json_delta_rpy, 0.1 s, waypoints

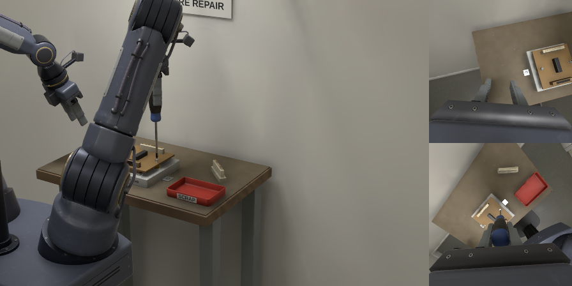R 475 -51 215, 0 0 -100, -66 -75 0, 29. L 459 199 122, 40 -12 -91, -31 -95 0, 42. Base. Camera -914 -1062 769, 80 48 -37, 52 -86 0

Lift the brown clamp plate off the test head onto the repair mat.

{"right": {"position": {"x": 6.9, "y": -30.9, "z": 30.0}, "rotation": {"roll": -0.2, "pitch": -0.4, "yaw": 1.4}, "grip": 0.00}, "left": {"position": {"x": -10.1, "y": -99.5, "z": 0.0}, "rotation": {"roll": -0.2, "pitch": 0.7, "yaw": 5.0}}, "base": {"forward": -0.2, "left": 0.0, "turn_left": 0.0}}
